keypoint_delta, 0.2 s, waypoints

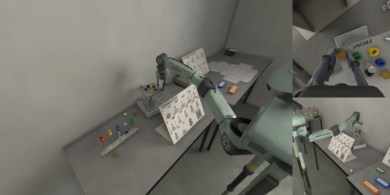R 96 631 939, 0 100 0, -99 0 -17, 32. Base. Camera 862, -3 61 79, 100 4 0

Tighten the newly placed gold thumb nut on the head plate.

R499500500492500522510500478 B500500500
